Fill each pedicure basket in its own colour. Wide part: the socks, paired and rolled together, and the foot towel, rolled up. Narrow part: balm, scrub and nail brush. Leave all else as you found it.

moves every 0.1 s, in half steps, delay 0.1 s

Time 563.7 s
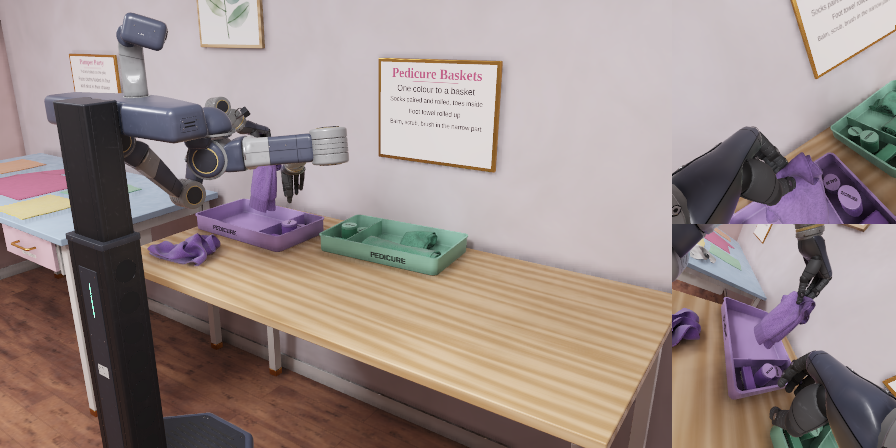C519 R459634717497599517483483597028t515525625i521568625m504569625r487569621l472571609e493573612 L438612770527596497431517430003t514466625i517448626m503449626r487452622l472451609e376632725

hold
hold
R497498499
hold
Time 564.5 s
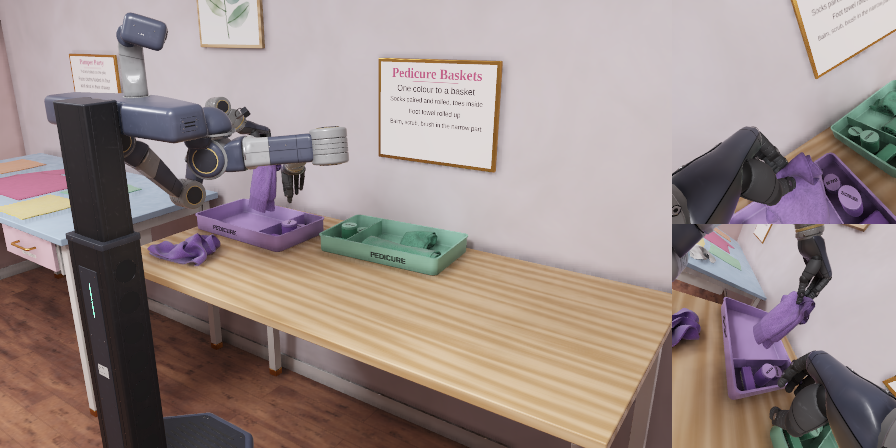C519 R459634718497599517483483597028t515525625i521568625m504569625r487569621l472571609e493573612 L438612770527596497431517430003t514466625i517448626m503449626r487452622l472451609e376632725

hold
hold
hold
hold
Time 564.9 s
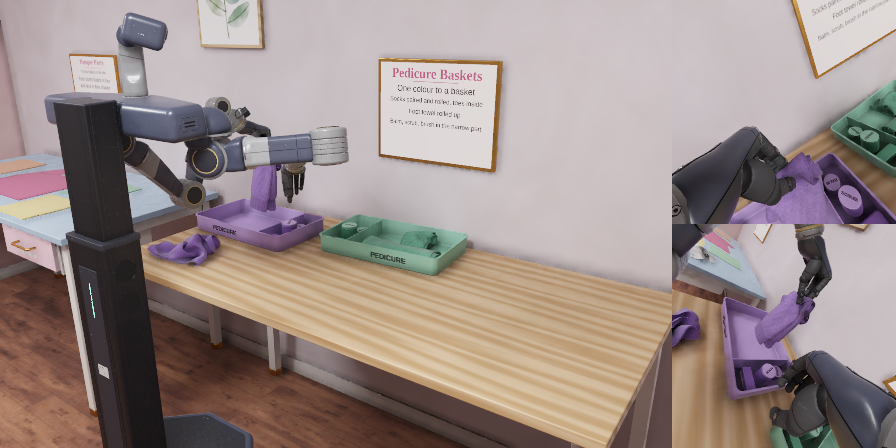C519 R459634718497599517483483597028t515525625i521568625m504569625r487569621l472571609e493573612 L438612770527596497431517430003t514466625i517448626m503449626r487452622l472451609e376632725

hold
hold
hold
hold
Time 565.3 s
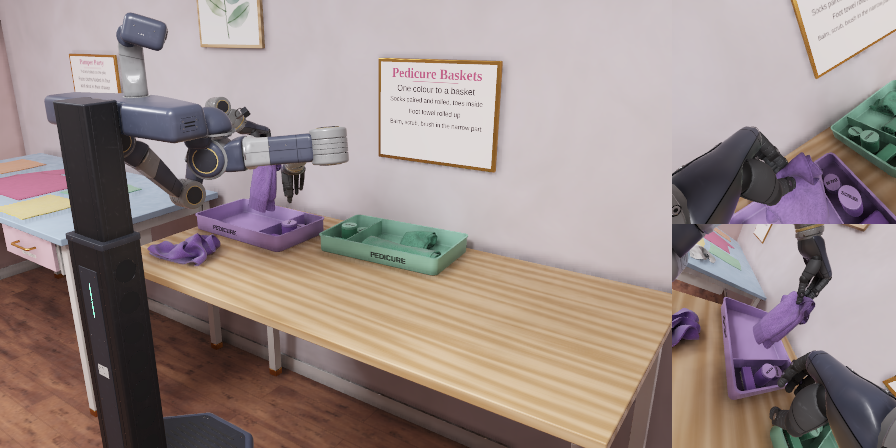C519 R459634718497599517483483597028t515525625i521568625m504569625r487569621l472571609e493573612 L438612770527596497431517430003t514466625i517448626m503449626r487452622l472451609e376632725

hold
hold
hold
hold
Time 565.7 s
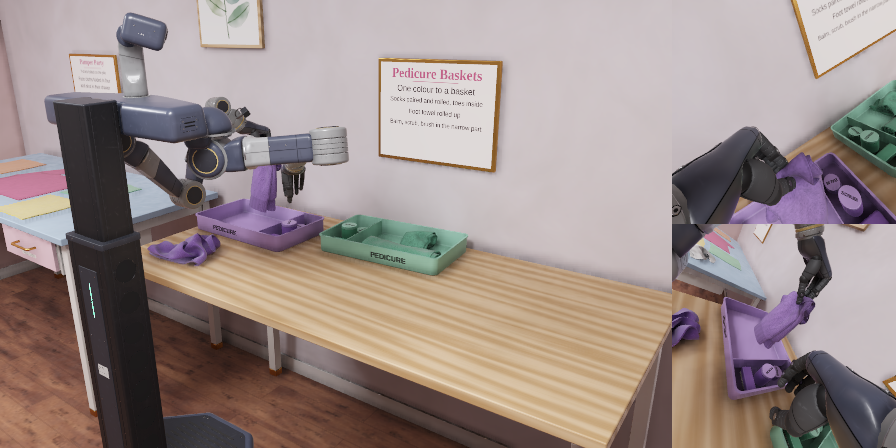C519 R459634718497599517483483597028t515525625i521568625m504569625r487569621l472571609e493573612 L438612770527596497431517430003t514466625i517448626m503449626r487452622l472451609e376632725

hold
hold
hold
hold
hold
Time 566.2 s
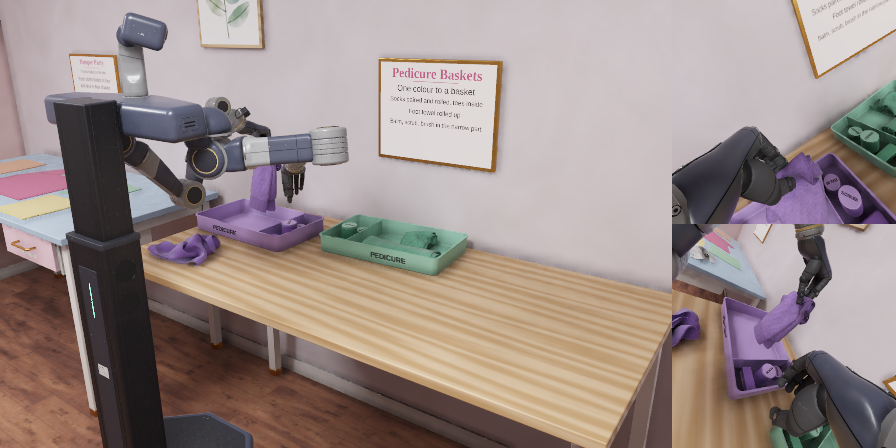C519 R459634718497599517483483597028t515525625i521568625m504569625r487569621l472571609e493573612 L438612770527596497431517430003t514466625i517448626m503449626r487452622l472451609e376632725

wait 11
L499500509
L500502521
L503506535
L504508545
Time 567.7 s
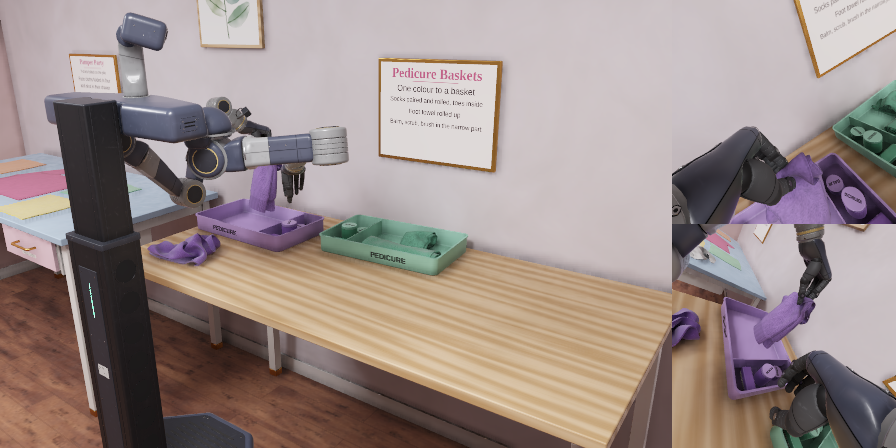C519 R459634718497599517483483597028t515525625i521568625m504569625r487569621l472571609e493573612 L438612773527596497431517430003t514466625i517448626m503449626r487452622l472451609e376632725

L503508549500498500500
L504506547
L504506547502498499500
L504506547
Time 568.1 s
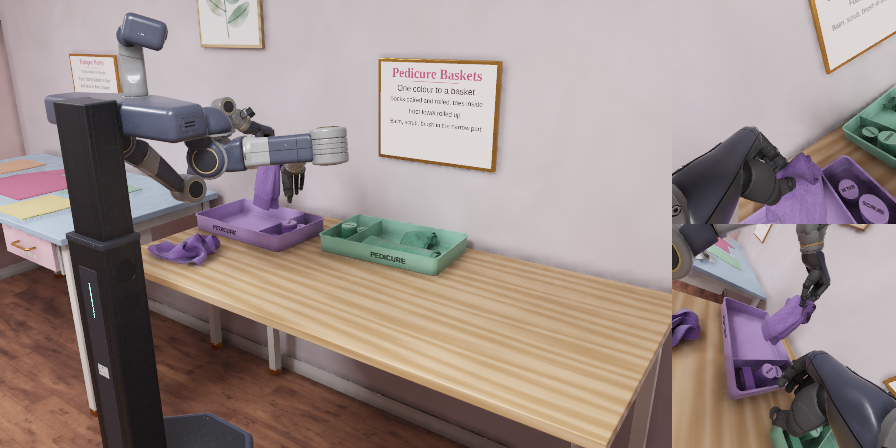C519 R459634718497599517483483597028t515525625i521568625m504569625r487569621l472571609e493573612 L440615784527596497431517430003t514466625i517448626m503449626r487452622l472451609e376629729

L504508547
L504508547
L503508547
L504510545502498499500
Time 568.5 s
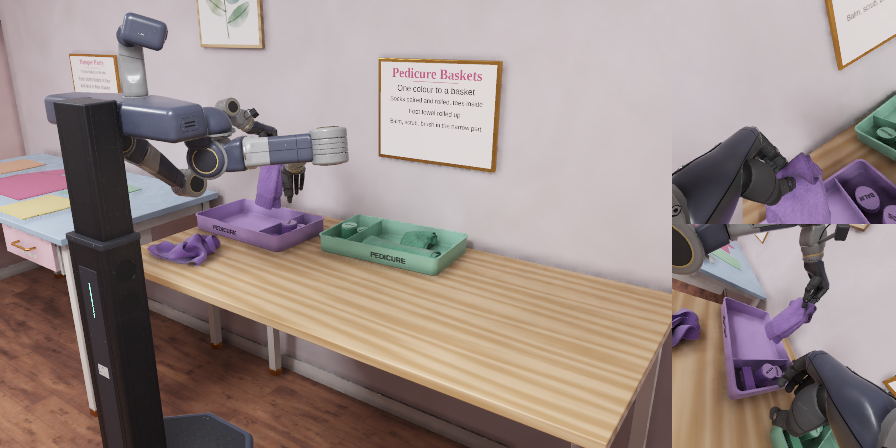C519 R459634718497599517483483597028t515525625i521568625m504569625r487569621l472571609e493573612 L441617795527596497431517429003t514466625i517448626m503449626r487452622l472451609e376626733

L505518542500498500500
L504526539500498500500
L503532535500496500500
L501536531499496503500
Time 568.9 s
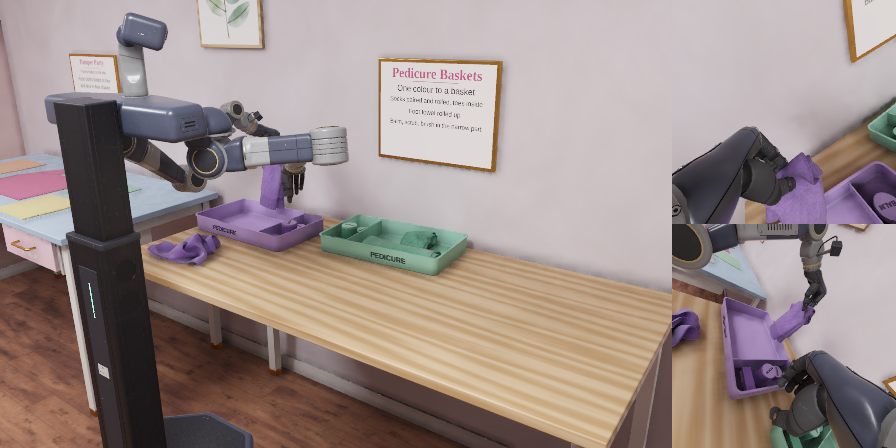C519 R459634718497599517483483597028t515525625i521568625m504569625r487569621l472571609e493573612 L443620803526596497432517429003t514466625i517448626m503449626r487452622l472451609e376623736

L503536528
L503536528498498501500
L501540523499496503500
L496542514497496505500
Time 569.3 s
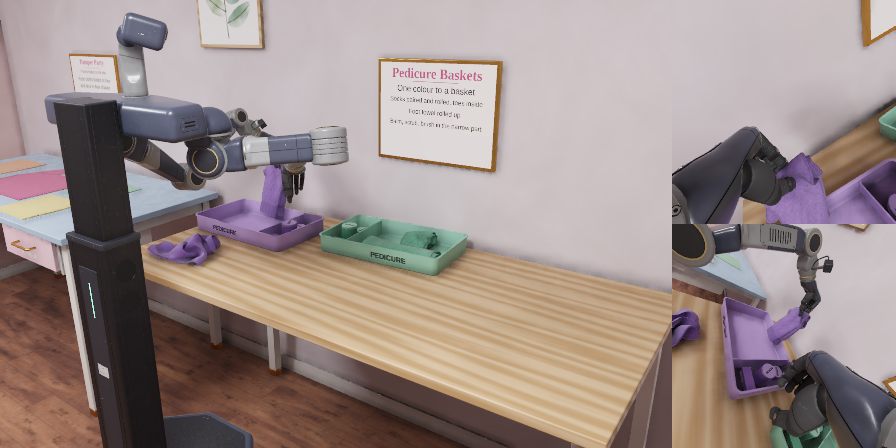C519 R459634718497599517483483597028t515525625i521568625m504569625r487569621l472571609e493573612 L444630811525597496433514427003t514466625i517448626m503449626r487452622l472451609e375621738

L490544501495498506500
L482544491496500508500
L478540484497500509500
L476536478497500509500
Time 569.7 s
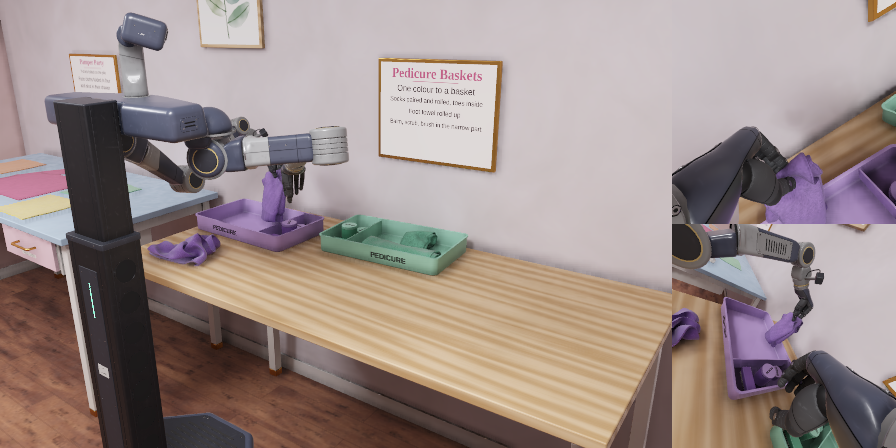C519 R459634718497599517483483597028t515525625i521568625m504569625r487569621l472571609e493573612 L442639811521598494433509426003t514466625i517448626m503449626r487452622l472451609e374623737

L475534474497500509500
L473532473495500510500
L473532473495500510500
L473532473495500510500
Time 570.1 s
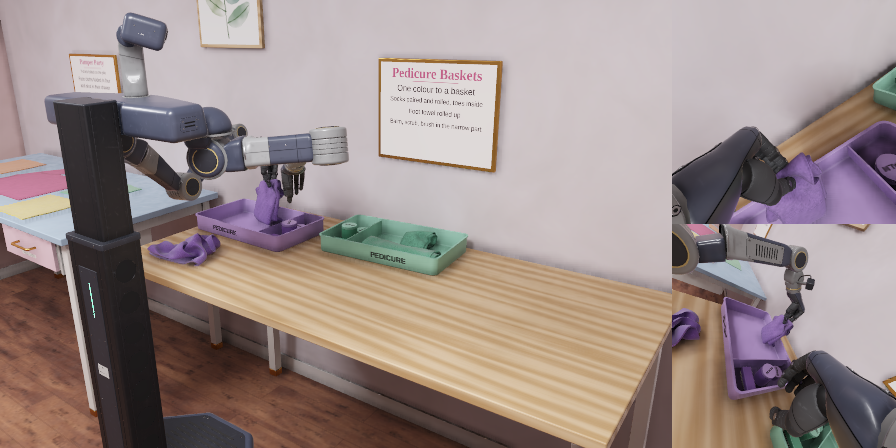C519 R459634718497599517483483597028t515525625i521568625m504569625r487569621l472571609e493573612 L437647806513599491433502426003t514466625i517448626m503449626r487452622l472451609e371629734

L473530473493500511500
L473528473494500513500
L472528471495500512500
L471526469495500512500
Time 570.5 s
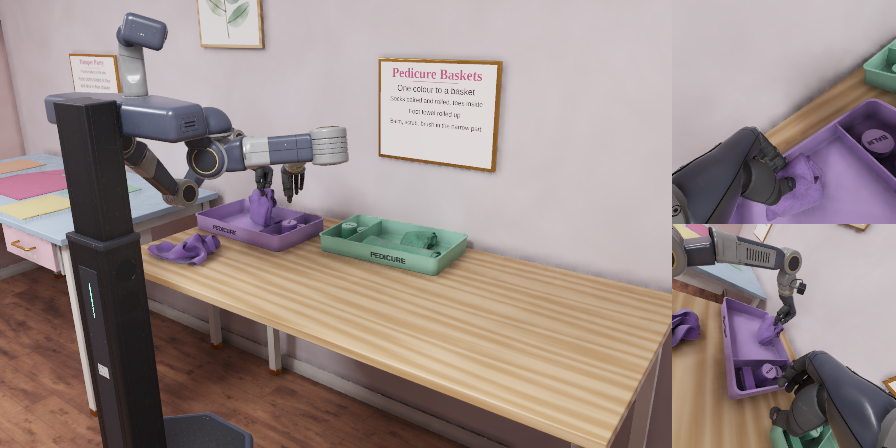C519 R459634718497599517483483597028t515525625i521568625m504569625r487569621l472571609e493573612 L430654799504599486433493426003t514466625i517448626m503449626r487452622l472451609e369633731

L469526470493500511500
L472526471493500511500
L472526471493500511500
L471524469493502511500
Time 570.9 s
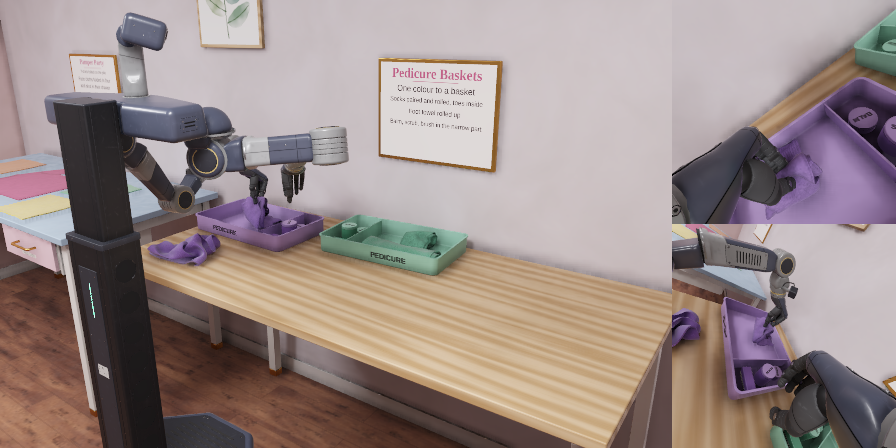C519 R459634718497599517483483597028t515525625i521568625m504569625r487569621l472571609e493573612 L424660793496598482434484426003t514466625i517449626m503449626r487452622l472451609e366637727

L474520471494502508500
L478516476496500508500
L481512481497500505500
L488506487497500503500
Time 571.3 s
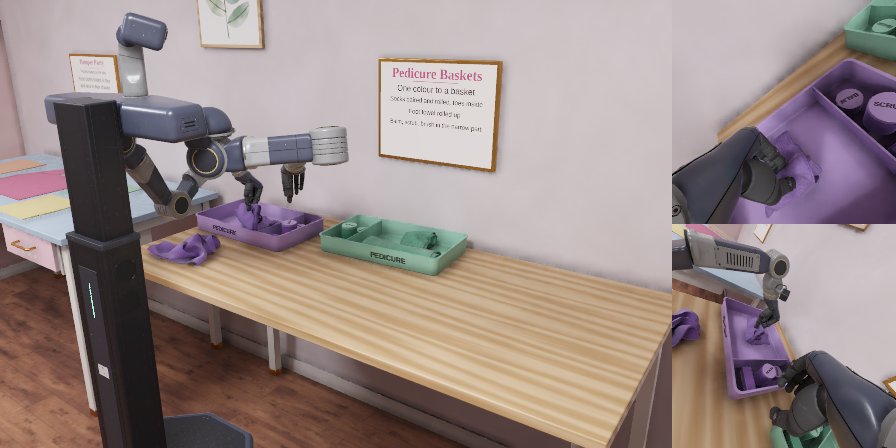C519 R459634718497599517483483597028t515525625i521568625m504569625r487569621l472571609e493573612 L419665787490597478435477427003t514466625i517449626m503449626r487452622l472451609e364640724

L493502492
L497500497
L497500499
hold
hold
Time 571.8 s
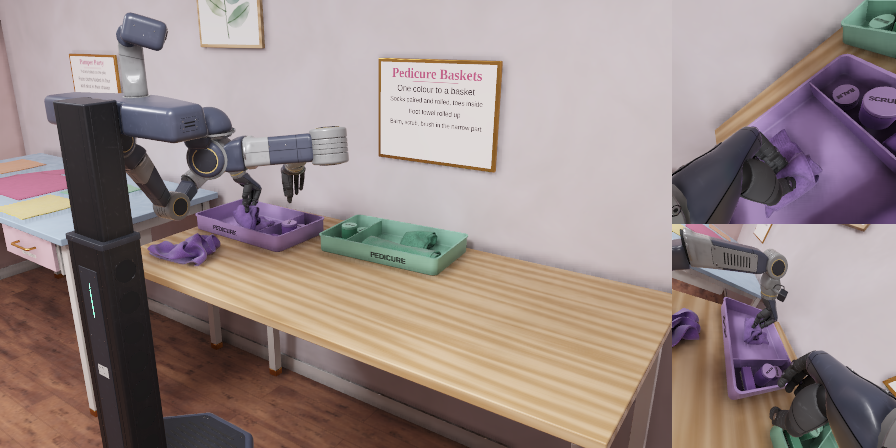C519 R459634718497599517483483597028t515525625i521568625m504569625r487569621l472571609e493573612 L418666786489597477435476428003t514466625i517449626m503449626r487452622l472451609e363641723

hold
L497498499499500503500
L497498497497500503500
L494498494494500506500
L494498494492500509500
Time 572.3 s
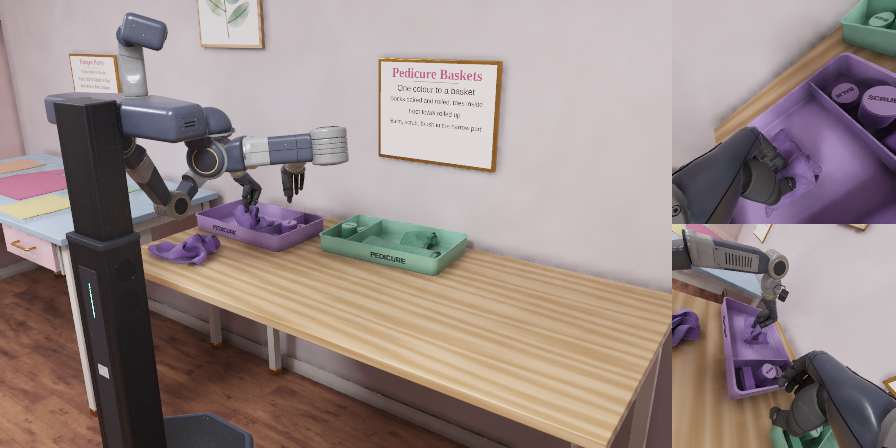C519 R459634718497599517483483597028t515525625i521568625m504569625r487569621l472571609e493573612 L417665785488596476436473428003t514466625i517449626m503449626r487452622l472451609e363641723

L494498494492502509500
L494500494492502509500
L492500494492500509500
L492498494492500509500
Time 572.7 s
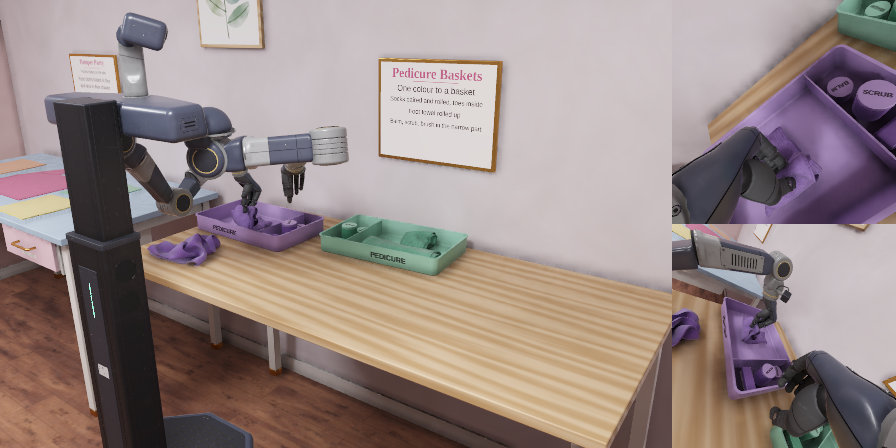C519 R459634718497599517483483597028t515525625i521568625m504569625r487569621l472571609e493573612 L416665784481593470437465431003t515466625i517449626m503449626r487452622l472451609e365639725

L493498492492500507500
L494498494492500507500
L494498495492500507500
L494498495494500506500
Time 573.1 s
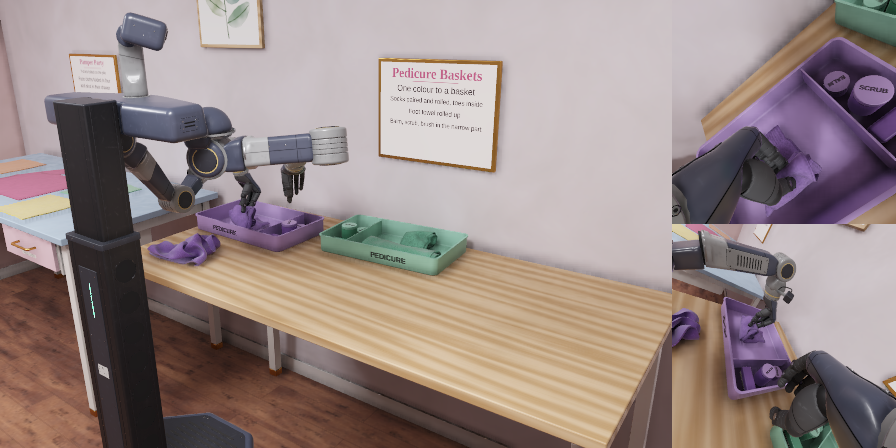C519 R459634718497599517483483597028t515525625i521568625m504569625r487569621l472571609e493573612 L415665782476590464440457433003t515466625i517449626m503449626r487452622l472451609e366637727

L496500495495500506500
L497500497
L497498497
hold
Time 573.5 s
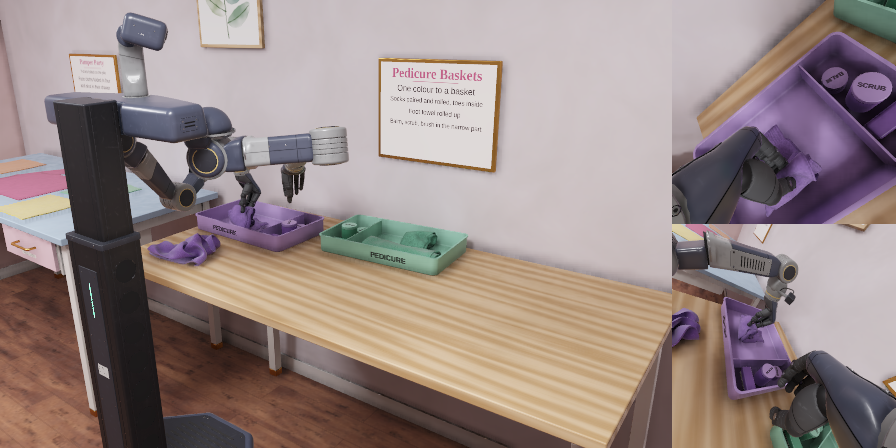C519 R459634718497599517483483597028t515525625i521568625m504569625r487569621l472571609e493573612 L414665782473588462441453434003t515466625i517449626m503449626r487452622l472451609e367635729

hold
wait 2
L501506502
L501514504498500501500
L505518509
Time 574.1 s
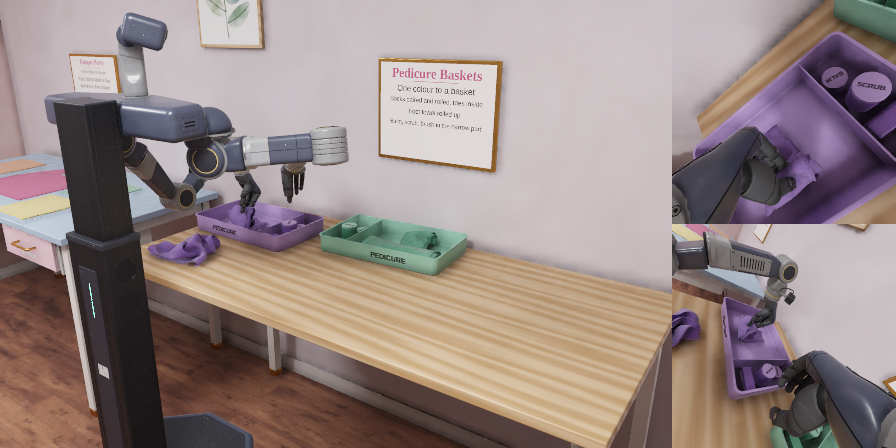C519 R459634718497599517483483597028t515525625i521568625m504569625r487569621l472571609e493573612 L414666782473588462441453434003t515466625i517449626m503449626r487452622l472451609e367636728

L509518516
L514514519503500501500
L517506522504502501500
L518502524
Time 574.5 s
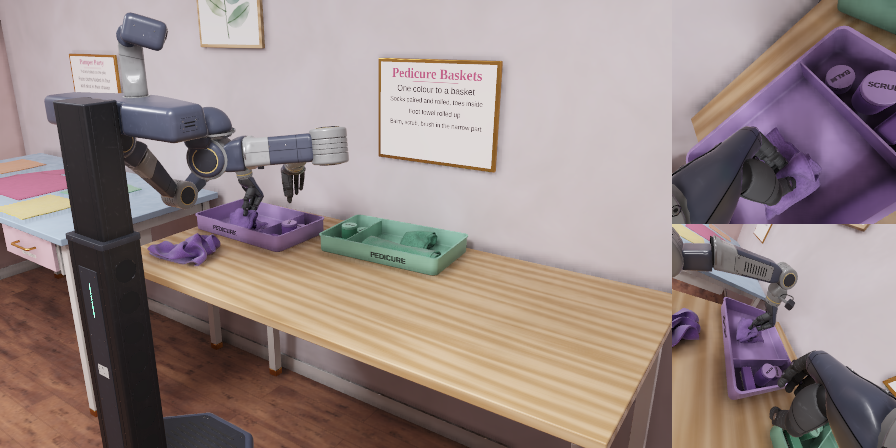C519 R459634718497599517483483597028t515525625i521568625m504569625r487569621l472571609e493573612 L417670785472588461441453434003t515466625i517449626m503449626r487452622l472451609e369633730

L518502524504500499500
L518504524
L518504524
L518504524501500497500
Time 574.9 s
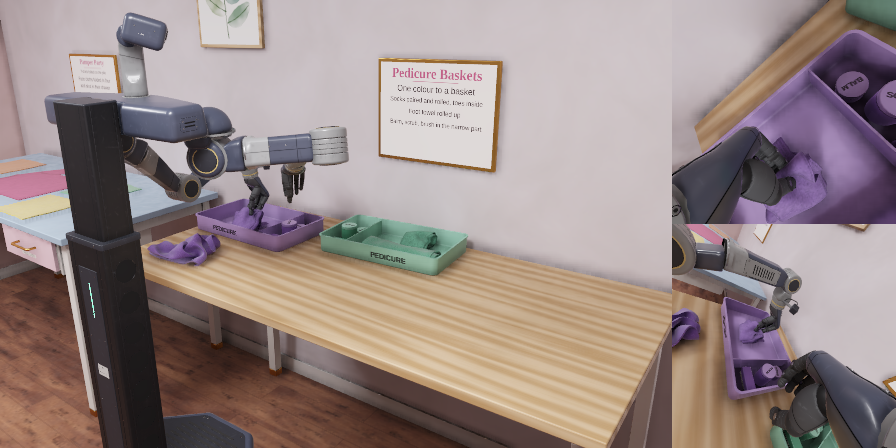C519 R459634718497599517483483597028t515525625i521568625m504569625r487569621l472571609e493573612 L421671790472589463441454434003t515466625i517449626m503449626r487452622l472451609e371628734

L516508524503500497500
L516510524
L516510522504500499500
L514508519
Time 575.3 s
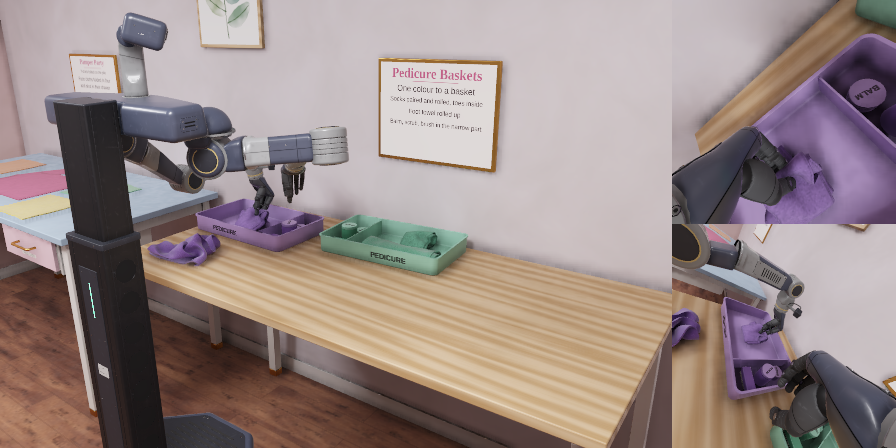C519 R459634718497599517483483597028t515525625i521568625m504569625r487569621l472571609e493573612 L425673796473589464440455434003t515466625i517449626m503449626r487452622l472451609e374622738

L511508515501500497500
L507506510501500497500
L504504507
hold
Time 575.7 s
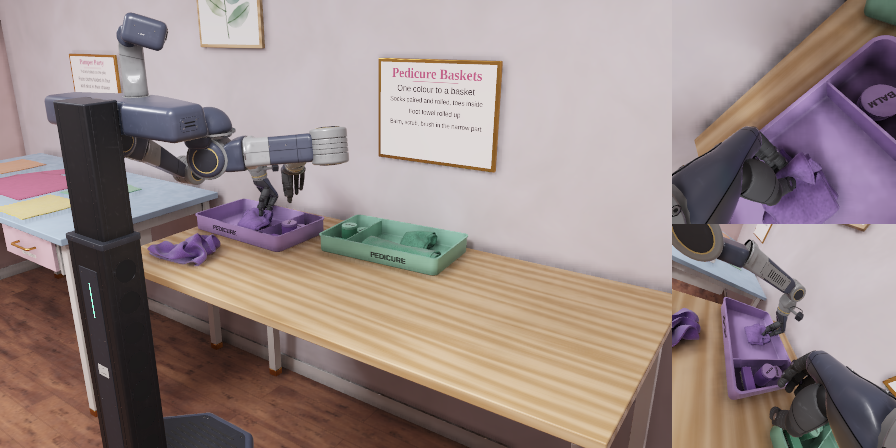C519 R459634718497599517483483597028t515525625i521568625m504569625r487569621l472571609e493573612 L428675800473590465440456433003t515466625i517449626m503449626r487452622l472451609e376616741

hold
L497500497502500499500
hold
L497498499
